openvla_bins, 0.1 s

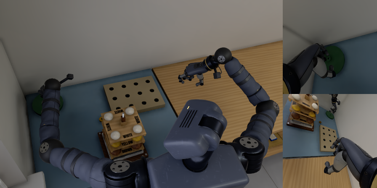R 235 -47 1318, -7 64 76, -98 -17 6, 36, tips 15 12 111, 15 82 112, 6 44 74, -10 40 66, -21 39 59. L -456 21 1415, 1 63 78, 69 56 -46, 24, tips 16 -20 106, 16 -74 108, 6 -44 75, -10 -40 67, -21 -39 60. Base. Camera 1199, 7 -64 -77

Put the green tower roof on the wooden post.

128 128 128 128 128 128 94 128 128 128 128 128 128 128 128 128 128 128 128 128 128 128 117 130 133 127 121 126 65 128 128 128 128 128 128 128 128 128 128 128 128 128 128 128 128 128 128
